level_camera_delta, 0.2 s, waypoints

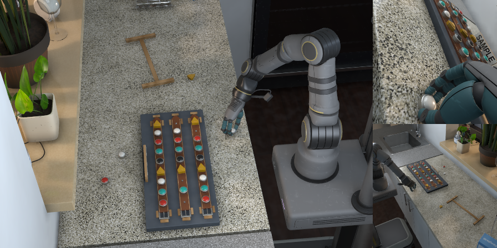R 114 1469 1384, 0 100 -1, -70 0 -71, 19, tips 13 24 104, 20 56 105, 5 56 105. Base. Camera 1481, -2 72 69, 100 3 0

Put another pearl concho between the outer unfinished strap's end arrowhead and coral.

R494493500500502500485t500511497i499494498m500494498 B500500500
